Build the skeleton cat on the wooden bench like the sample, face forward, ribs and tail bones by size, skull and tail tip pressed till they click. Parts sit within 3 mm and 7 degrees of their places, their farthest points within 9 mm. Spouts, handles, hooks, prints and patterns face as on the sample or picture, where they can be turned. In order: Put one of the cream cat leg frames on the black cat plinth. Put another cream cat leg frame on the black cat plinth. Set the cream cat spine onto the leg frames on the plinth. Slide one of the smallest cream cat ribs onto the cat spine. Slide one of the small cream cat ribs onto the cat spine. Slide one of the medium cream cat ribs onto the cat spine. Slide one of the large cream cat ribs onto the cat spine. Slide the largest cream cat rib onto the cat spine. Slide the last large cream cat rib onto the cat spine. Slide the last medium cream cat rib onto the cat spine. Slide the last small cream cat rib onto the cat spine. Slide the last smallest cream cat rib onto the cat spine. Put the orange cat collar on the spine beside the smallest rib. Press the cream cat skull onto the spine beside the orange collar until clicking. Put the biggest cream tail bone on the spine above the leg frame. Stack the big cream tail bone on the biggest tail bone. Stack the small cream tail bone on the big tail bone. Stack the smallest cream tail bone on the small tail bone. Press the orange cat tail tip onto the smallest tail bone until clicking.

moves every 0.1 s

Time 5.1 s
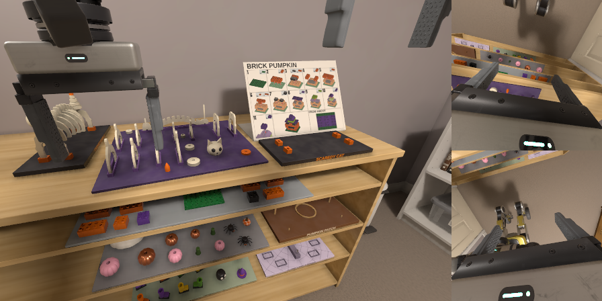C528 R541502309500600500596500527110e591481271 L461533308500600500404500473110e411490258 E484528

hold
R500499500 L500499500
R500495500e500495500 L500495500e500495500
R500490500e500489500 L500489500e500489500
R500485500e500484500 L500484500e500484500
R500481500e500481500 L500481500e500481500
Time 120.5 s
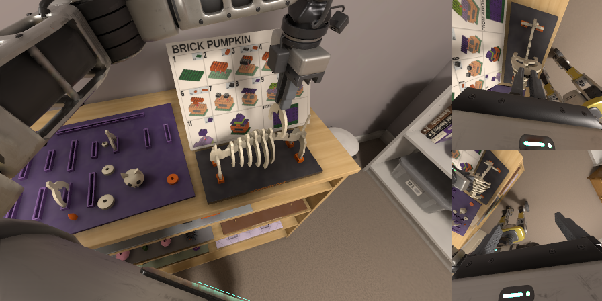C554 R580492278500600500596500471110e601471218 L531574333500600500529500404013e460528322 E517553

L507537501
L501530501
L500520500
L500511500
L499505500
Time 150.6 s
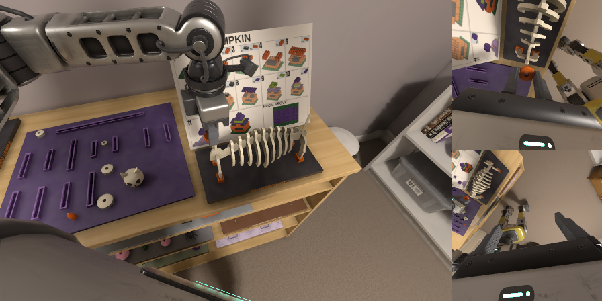C554 R580491278500600500596500471110e601471218 L492586322500600500529500404030e421536317 E517553

L504514501
L500512500
L500506501
hold
hold
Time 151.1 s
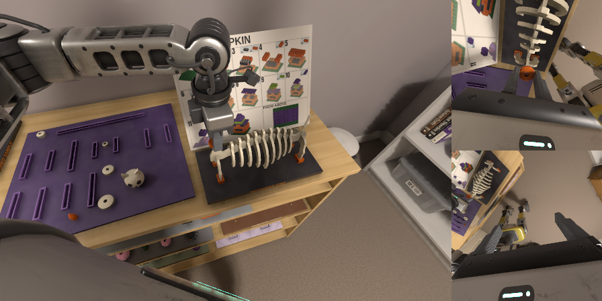C554 R580492278500600500596500471110e601471218 L494591322500600500529500404030e422539317 E517553

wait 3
L500504500
L500507500500500499500
L500508500
L499508500
L500509500
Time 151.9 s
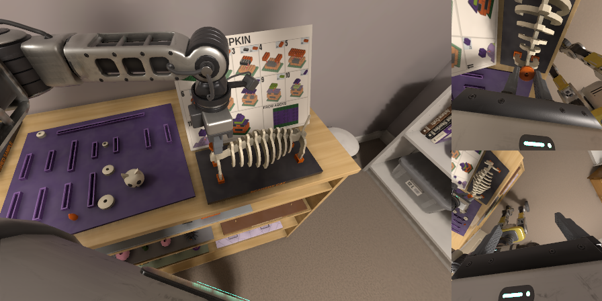C554 R580492278500600500596500471110e601471218 L494594322501600500529500404030e421540317 E517553

L500510500
L500509500
L500507500
L500505500
hold
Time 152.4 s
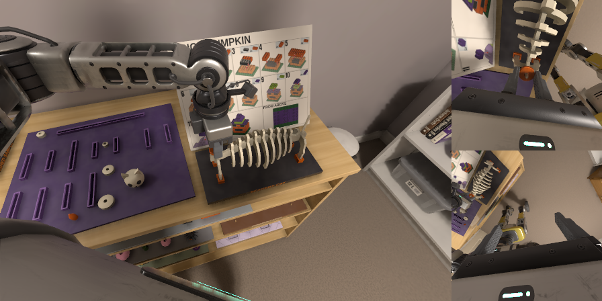C554 R580492278500600500596500471110e601471218 L494598322501600500529500404030e421542317 E517553

hold
hold
L500500500
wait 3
L500501500500500500511
hold
L500500501
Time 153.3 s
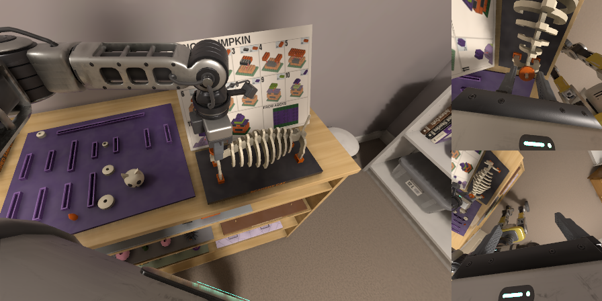C554 R580492278500600500596500471110e601471218 L494598322501600500529500404041e421542317 E517553

hold
L500497500
L500490499
L496485499
L487484498500500501500
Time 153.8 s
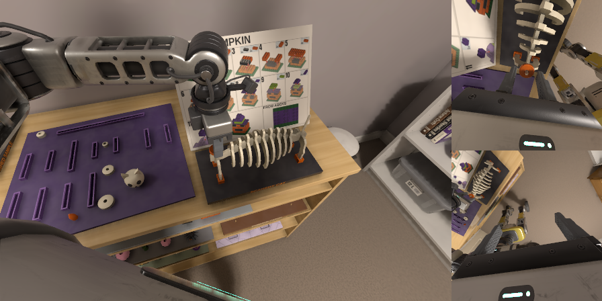C554 R580492278500600500596500471110e601471218 L493595322501600500529500404041e420540317 E517553

L475489497500499502522
L462497495499498503500
L452503494498498504500
L448505493498498505500
L447506492498498505500
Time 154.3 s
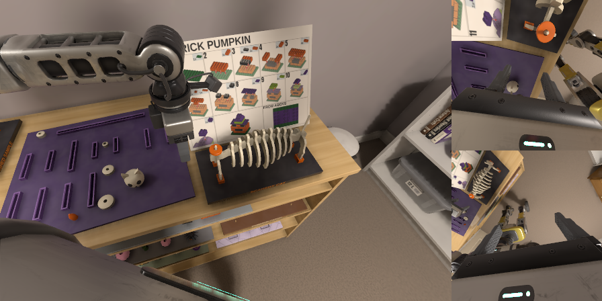C554 R580492278500600500596500471110e601471218 L472593319495600498532500405063e403538308 E517553

L447506492498498505500
L447506493498497505500
L447508493498497505500
L452513494498498505500
L465521496499499504500
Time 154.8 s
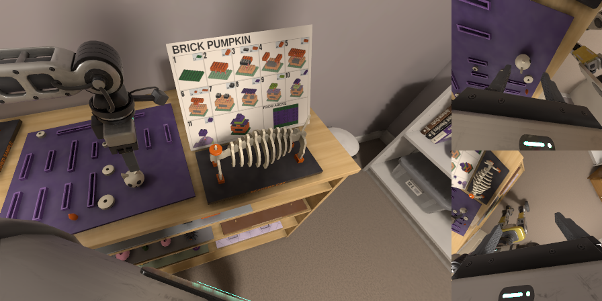C554 R580492278500600500596500471110e601471218 L443598315487599494536500407063e385534289 E517553

L478525498499499503500
L490522499
L498516499
L501509500
L501504500
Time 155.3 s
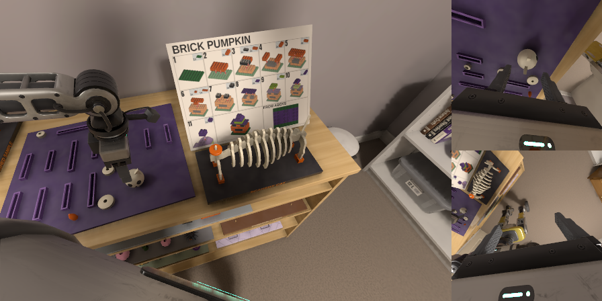C554 R580492278500600500596500471110e601471218 L437608314484598493537500407063e384536286 E517553

hold
L500500500
hold
hold
L500506500
L500511500
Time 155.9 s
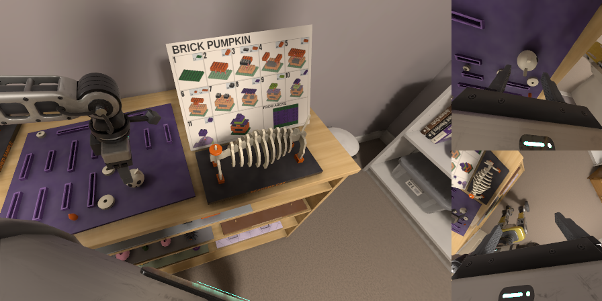C554 R580492278500600500596500471110e601471218 L437610314484598493537500407063e384536287 E517553

L500515500
L500518501
L500519501
L500518500
L500516500e503503504
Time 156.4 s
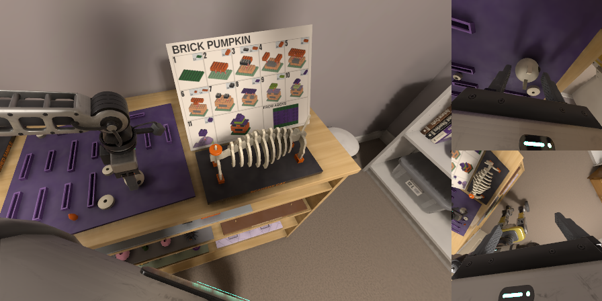C554 R580492278500600500596500471110e601471218 L437620315484598493537500407063e385539288 E517553

L500513499e503501504
L500507500
hold
hold
L500500500500499500460
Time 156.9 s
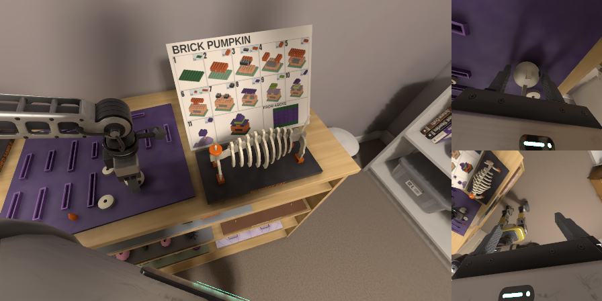C554 R580492278500600500596500471110e601471218 L437622315484598493537500407063e386540289 E517553

L500500500500499500460
L500500500500500500460
L500500500500500500490
L500500500500500500490
L500500500500500500490
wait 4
L501492500
L502483500
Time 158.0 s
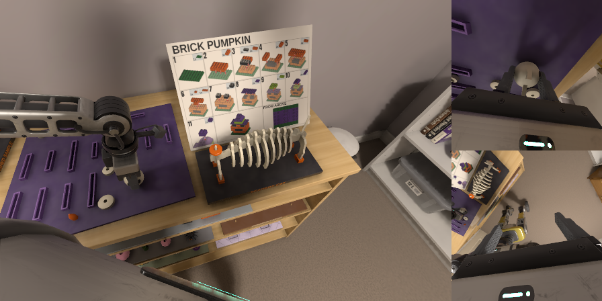C554 R580492278500600500596500471110e601471218 L437620315484598493538500407046e386539289 E517553

L509474502500501500500
L519468503
L531467504500502500500
L540471505500502500500
L544474506500502500500
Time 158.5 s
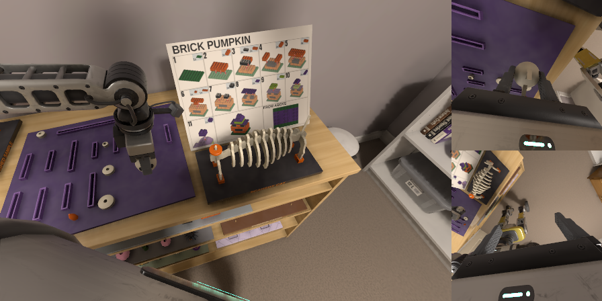C554 R580492278500600500596500471110e601471218 L452604317484599494535500406046e392539297 E517553

L544475506500502500500
L545476506500502500500e537497532
L545476505500502500500
L545476505500502500500
L544476506500502500500
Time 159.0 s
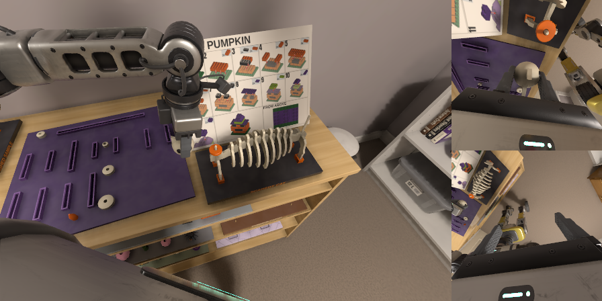C554 R580492278500600500596500471110e601471218 L477590320483598495531500405046e412538313 E517553

L541478506500502500500e539487519
L537481505500502500500e535480515
L528491503
L519502502
L509511501
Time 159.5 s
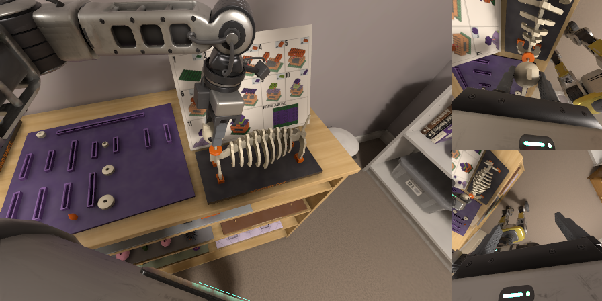C554 R580492278500600500596500471110e601471218 L493585322483598495529500404046e430532321 E517553

L503513501500501499500
L500510500
L499505500
L499502500
L500501500
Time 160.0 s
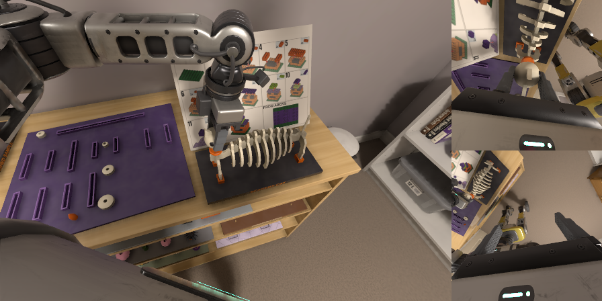C554 R580492278500600500596500471110e601471218 L493589322484599495528500404046e430534321 E517553

hold
hold
hold
L500504500
L500508500500500499500
L500510500
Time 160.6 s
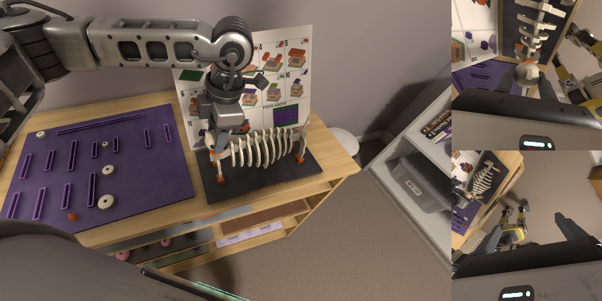C554 R580492278500600500596500471110e601471218 L493591322484599495528500404046e430535320 E517553

L500509500
L500509500
L500509500
L500509500
L500511500
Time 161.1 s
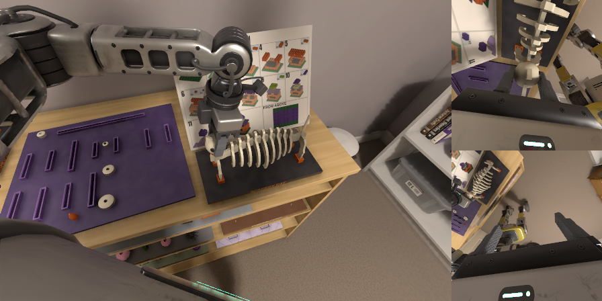C553 R580492278500600500596500471110e601471219 L493594322484599496528500404046e430537321 E517553

L500511500
L500510500
L499505500
L498500500
hold
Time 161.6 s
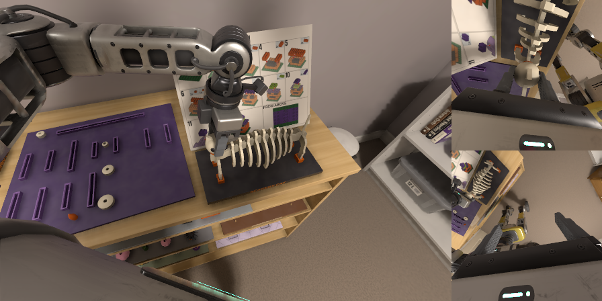C554 R580492278500600500596500471110e601471218 L493594322485599495528500404046e430537320 E517553

L499500500
hold
hold
L500500500500500500511
hold
hold
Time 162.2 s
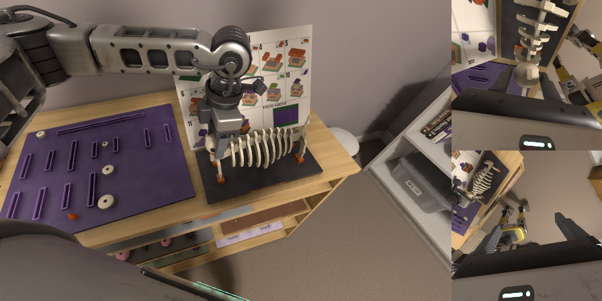C554 R580492278500600500596500471110e601471218 L493594322485599495528500404057e430537320 E517553

hold
L500498500
L500492500
L497485500501500500492
L485482498501501498500
L470484496501502496500
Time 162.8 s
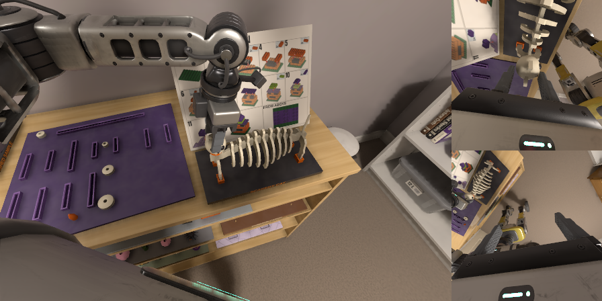C554 R580492278500600500596500471110e601471218 L490588322486599496528500404049e426534319 E517553

L457491496501502495500
L451498495501503494500
L450501494502504493500
L450501495502504492500
L449501494501504492500
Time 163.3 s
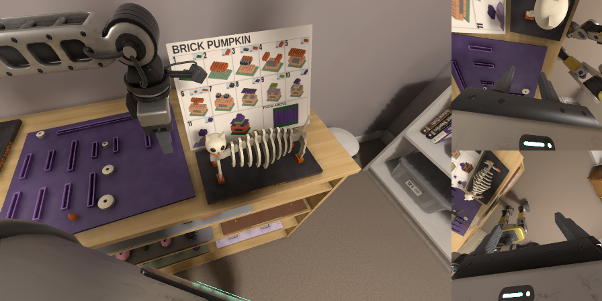C554 R580492278500600500596500471110e601471218 L465586319498600500522500402049e395533301 E517553

L449500494501504492500
L450501491501505492500
L451501487501505492500
L453500480501504492500
L457501474501504492500e484488426
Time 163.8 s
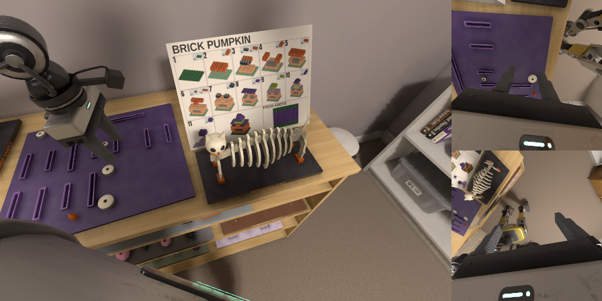C554 R580492278500600500596500471110e601471218 L438586312515599502513500401049e375527264 E517553

L464511471501504492500e493491432
L472523472501504492500e499492443
L480537479500504493500e501493467
L488546488500504493500e501496493
L495547494500504494500e499502508
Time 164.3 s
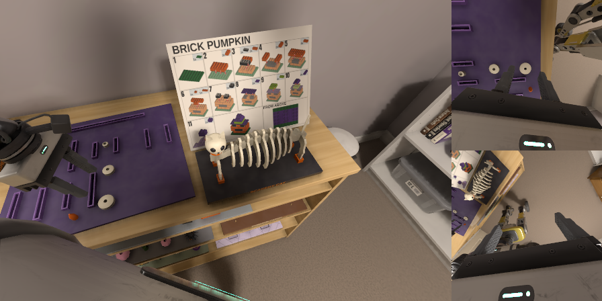C554 R580492278500600500596500471110e601471218 L424602300530595502506500400049e373523241 E517553

L498541497500503495500
L500530499
L500520499
L500511500
L500505501
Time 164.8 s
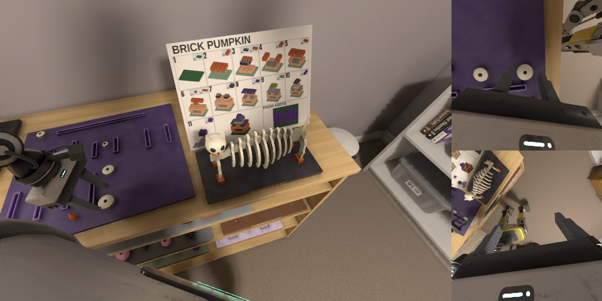C554 R580492278500600500596500471110e601471218 L424617299534594501503500400049e373525248 E517553

hold
hold
L500500500
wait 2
L500506500
L500513500
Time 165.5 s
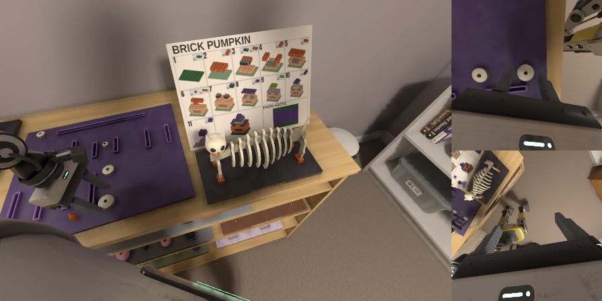C554 R580492278500600500596500471110e601471218 L423619299534594501503500400049e373525249 E517553

L500515500
L500514500
L500509500
hold
hold
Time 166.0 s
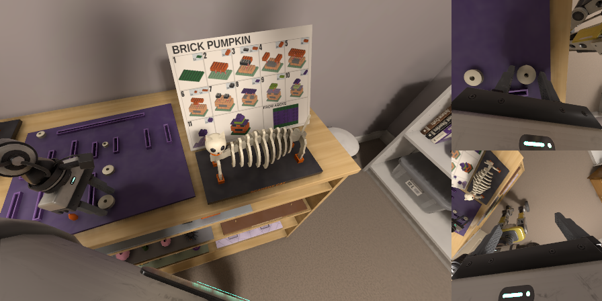C554 R580492278500600500596500471110e601471218 L424624299534594501503500400049e373526254 E517553

L500499500501500500460
L500499500500500500460
L500500500500500500460
hold
hold
hold
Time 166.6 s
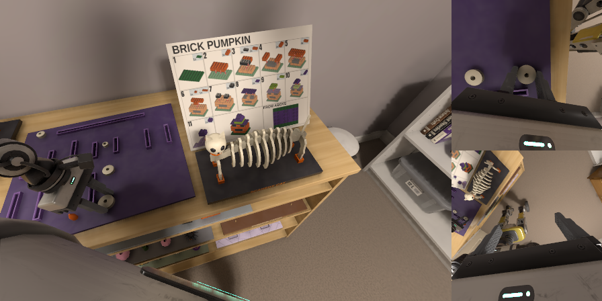C554 R580492278500600500596500471110e601471218 L423624299534594501503500400037e373526253 E517553

L500492500
L500481500
L502468500e500498477
L503457501
L507451502
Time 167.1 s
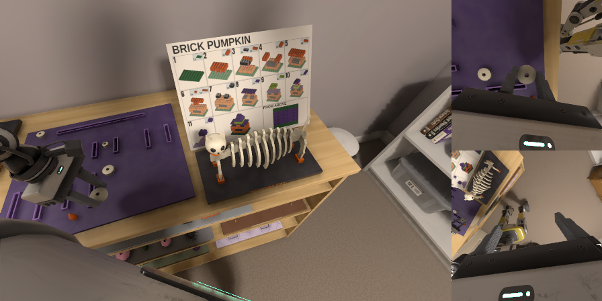C554 R580492278500600500596500471110e601471218 L424611299534594502503501400037e373524244 E517553

L511449503
L518450506
L525453508e499506509
L535462511
L543473514
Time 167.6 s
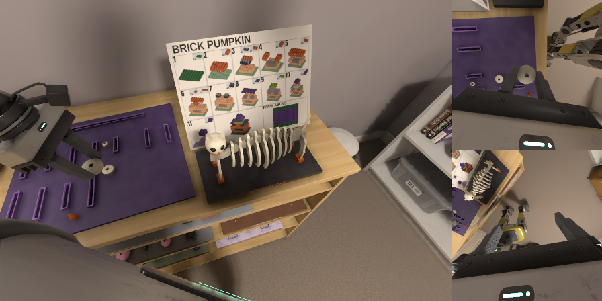C554 R580492278500600500596500471110e601471218 L436585303534594502503501400037e373525246 E517553

L549484516
L552492516
L552496516
L552497516
L552497516e530505562
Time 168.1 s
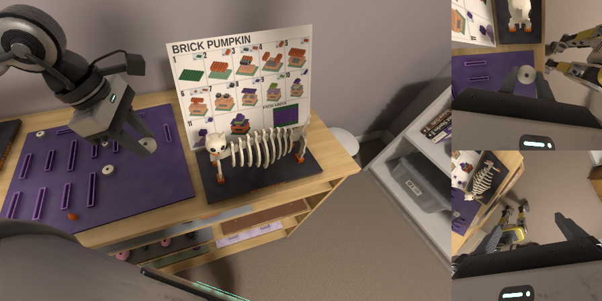C554 R580492278500600500596500471110e601471218 L463580312534594501503500400037e380529280 E517553

L553496516
L552496517
L552497516500500499500
L552496516
L552496516
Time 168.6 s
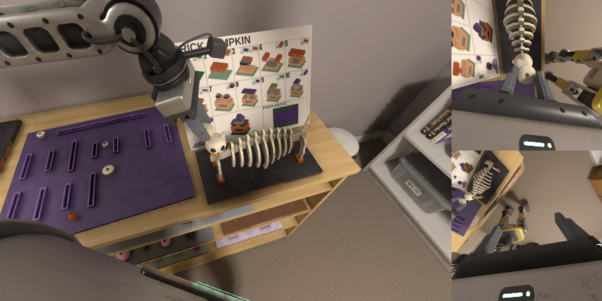C554 R580492278500600500596500471110e601471218 L492578321534594501503500400037e403532308 E517553

L552497516e550496530
L552497516
L552496517
L551496517
L551496516
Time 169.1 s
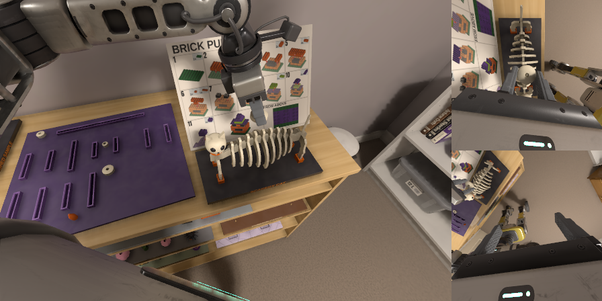C554 R580492278500600500596500471110e601471218 L521576330534594501503500400037e431530321 E517553

L552496516
L551497517
L549498516
L540503513
L528508510
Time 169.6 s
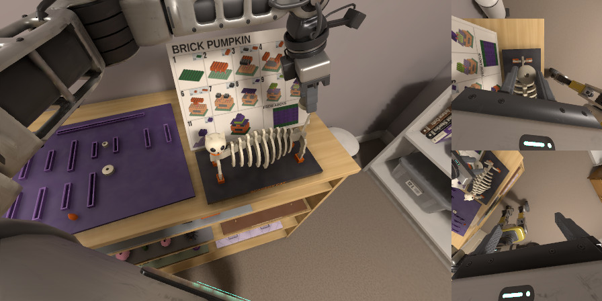C554 R580492278500600500596500471110e601471218 L548575338534594501503500400037e459529322 E517553

L514513507
L504516503
L500512501
L500505501
L500502500
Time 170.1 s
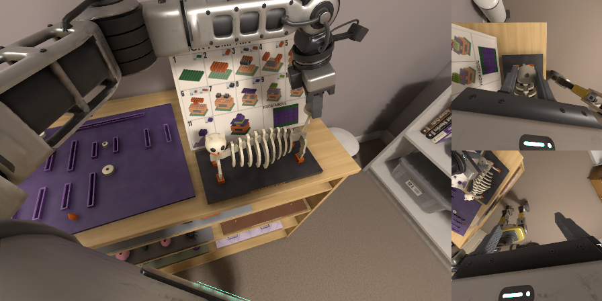C554 R580492278500600500596500471110e601471218 L552581339534594501503500400037e463532321 E517553

hold
hold
hold
hold
L500505500
L500509500500500499500
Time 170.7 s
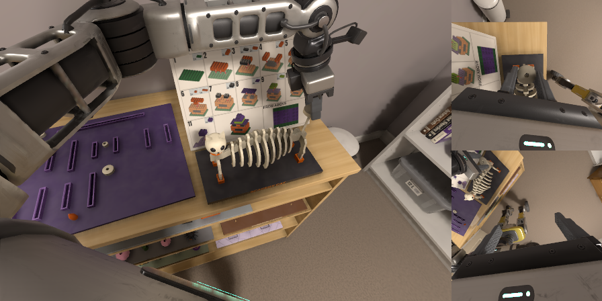C554 R580492278500600500596500471110e601471218 L552583339535594501503500400037e463533321 E517553

L500511500
L500512500
L500517500
L500522500
L500525500
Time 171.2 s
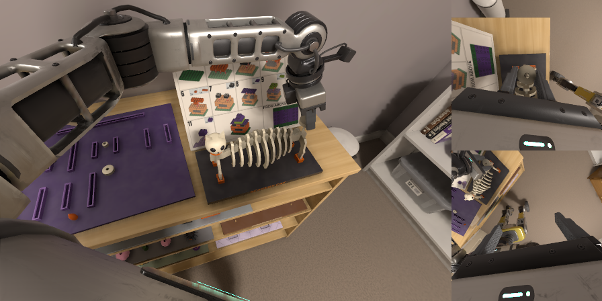C554 R580492278500600500596500471110e601471218 L552592339535594501503500400037e463537321 E517553

L500524500
L500519500
L500513500
L500506500
hold
hold
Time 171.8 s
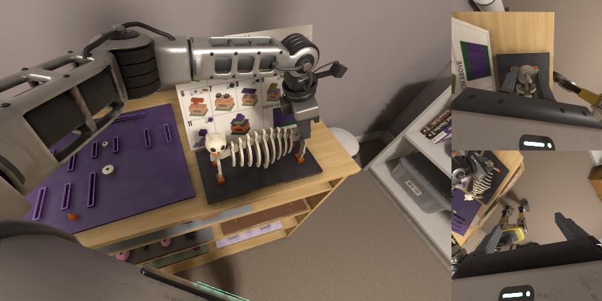C554 R580492278500600500596500471110e601471218 L552599339535594501503500400037e463542320 E517553

L499502500500500500510
L499502500500500500509
hold
hold
L500495500
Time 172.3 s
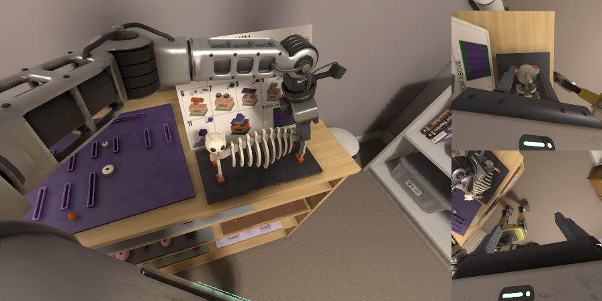C554 R580492278500600500596500471110e601471218 L552600339535593501503500400046e463542320 E517553

L500487500
L495476500500498501496
L486466500500496503500
L472468501499494505500
L457479501499492506500
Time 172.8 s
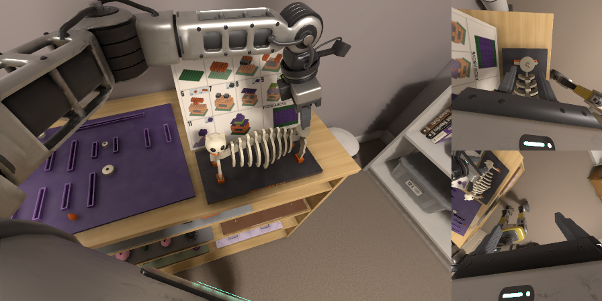C554 R580492278500600500596500471110e601471218 L545587340531595503509500400042e457534322 E517553

L447491500499490507500
L444500500498490507500
L444505500498489507500
L443506500498489508500
L443506500497489508500e460493493
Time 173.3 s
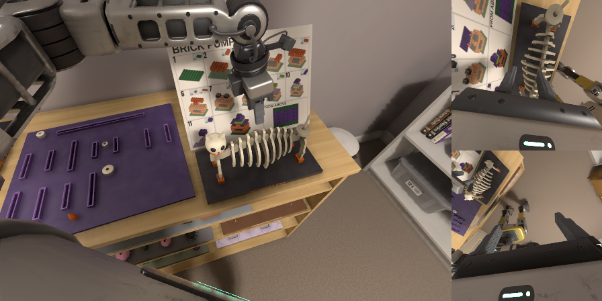C554 R580492278500600500596500471110e601471218 L515586340518598506528500404042e434531322 E517553

L443505500497489508500
L443505500497489508500
L444506500496488508500
L444505500496488507500
L444505499496488507500
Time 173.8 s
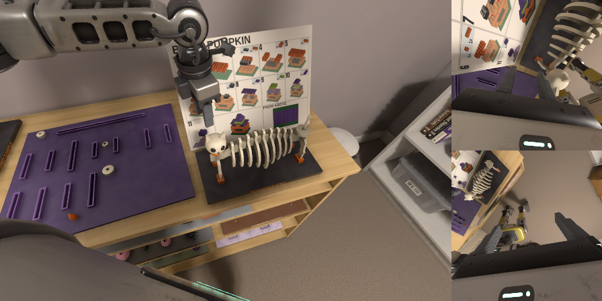C554 R580492278500600500596500471110e601471218 L483589340503600502549500413042e414530315 E517553

L444505498495488507500
L444505497495488507500
L444504494495488507500
L445504491495488507500
L446505489494489506500
